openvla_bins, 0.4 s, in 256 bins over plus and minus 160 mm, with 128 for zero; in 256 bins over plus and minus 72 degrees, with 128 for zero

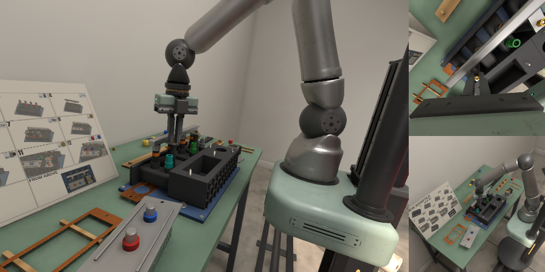R -86 6 572, -11 96 25, 88 -2 48, 9. Base. Camera 311, 12 -96 -26

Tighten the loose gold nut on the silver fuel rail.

128 128 128 118 210 150 0 128 128 128
